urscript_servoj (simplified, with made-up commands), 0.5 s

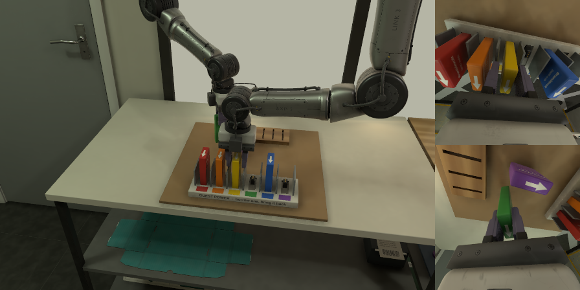R joints -14 43 -73 115 -3 -70 -58, 31 -178 127, 0 0 -100, 68 74 0, 19. L joints 6 10 -74 91 8 -82 -82, 181 -31 110, 0 0 -100, -42 91 0, 32. Torso joints 650. Base. Camera 887 405 692, -69 -49 -54, -57 82 -1
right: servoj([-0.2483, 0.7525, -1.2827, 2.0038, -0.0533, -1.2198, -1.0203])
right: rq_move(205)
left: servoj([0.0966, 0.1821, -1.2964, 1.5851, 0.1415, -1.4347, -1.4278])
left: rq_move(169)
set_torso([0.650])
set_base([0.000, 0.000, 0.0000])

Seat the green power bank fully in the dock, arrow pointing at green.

right: servoj([-0.0702, 0.6894, -1.4009, 2.3066, 0.0349, -1.6126, -1.4027])
right: rq_move(255)
left: servoj([0.0963, 0.2609, -1.2827, 1.7840, 0.1638, -1.5585, -1.4200])
set_base([0.000, 0.000, 0.0002])
